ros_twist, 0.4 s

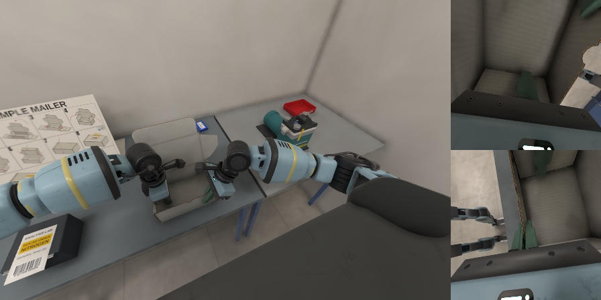R 434 -64 825, 0 54 -84, 100 2 1, 3. L 485 58 810, -10 -3 -100, -99 -3 10, 0. Base. Camera 178 -31 1334, 63 -26 -73, -39 -92 0

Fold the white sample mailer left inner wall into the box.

right_twist: {linear: {x: 0.000, y: 0.000, z: 0.000}, angular: {x: 0.00, y: 0.00, z: 0.00}}
right_gripper: {position: 0.000}
left_twist: {linear: {x: -0.060, y: 0.078, z: -0.018}, angular: {x: 0.13, y: 0.22, z: -0.03}}
left_gripper: {position: 0.000}
cmd_vel: {linear: {x: 0.000, y: 0.000}, angular: {z: 0.000}}
